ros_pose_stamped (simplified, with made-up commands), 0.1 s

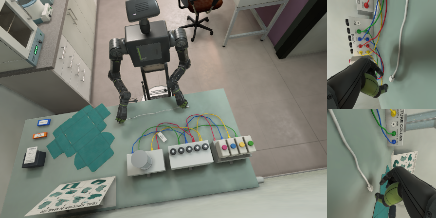R 418 -336 44, 14 -68 -72, 98 20 1, 13, tips 15 27 124, 15 67 125, 6 43 74, -10 40 66, -21 39 60. L 375 222 43, 18 69 -70, -96 26 1, 14, tips 15 -27 124, 16 -67 125, 7 -44 74, -10 -40 66, -21 -39 60. Base. Camera 911 41 1175, -42 -1 -91, 14 99 -7
right_pose: {position: {x: 0.4177, y: -0.3357, z: 0.0436}, orientation: {x: 0.589, y: 0.715, z: -0.235, w: 0.294}}
right_gripper: {position: 0.0133}
right_thumb: {thumb_x: 0.0148, thumb_y: 0.0269, thumb_z: 0.1241}
right_index: {index_x: 0.0151, index_y: 0.0674, index_z: 0.1252}
right_middle: {middle_x: 0.0062, middle_y: 0.0431, middle_z: 0.0736}
right_ring: {ring_x: -0.0098, ring_y: 0.0400, ring_z: 0.0657}
right_little: {little_x: -0.0214, little_y: 0.0392, little_z: 0.0597}
left_pose: {position: {x: 0.3752, y: 0.2220, z: 0.0431}, orientation: {x: -0.559, y: 0.734, z: 0.237, w: 0.303}}
left_gripper: {position: 0.0140}
left_thumb: {thumb_x: 0.0150, thumb_y: -0.0266, thumb_z: 0.1243}
left_index: {index_x: 0.0155, index_y: -0.0672, index_z: 0.1252}
left_middle: {middle_x: 0.0066, middle_y: -0.0439, middle_z: 0.0738}
left_ring: {ring_x: -0.0098, ring_y: -0.0401, ring_z: 0.0660}
left_little: {little_x: -0.0212, little_y: -0.0387, little_z: 0.0597}
base: {forward: 0.0000, left: 0.0000, turn_left: 0.000}

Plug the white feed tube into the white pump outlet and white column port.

right_pose: {position: {x: 0.4161, y: -0.3347, z: 0.0387}, orientation: {x: 0.592, y: 0.713, z: -0.236, w: 0.292}}
right_thumb: {thumb_x: 0.0150, thumb_y: 0.0274, thumb_z: 0.1241}
right_index: {index_x: 0.0149, index_y: 0.0670, index_z: 0.1251}
right_middle: {middle_x: 0.0058, middle_y: 0.0435, middle_z: 0.0733}
right_ring: {ring_x: -0.0098, ring_y: 0.0399, ring_z: 0.0657}
right_little: {little_x: -0.0206, little_y: 0.0393, little_z: 0.0589}
left_pose: {position: {x: 0.3759, y: 0.2224, z: 0.0383}, orientation: {x: -0.559, y: 0.734, z: 0.237, w: 0.303}}
left_thumb: {thumb_x: 0.0155, thumb_y: -0.0264, thumb_z: 0.1244}
left_index: {index_x: 0.0154, index_y: -0.0669, index_z: 0.1251}
left_middle: {middle_x: 0.0066, middle_y: -0.0440, middle_z: 0.0740}
left_ring: {ring_x: -0.0099, ring_y: -0.0401, ring_z: 0.0659}
left_little: {little_x: -0.0209, little_y: -0.0387, little_z: 0.0597}
base: {forward: 0.0002, left: -0.0001, turn_left: 0.000}
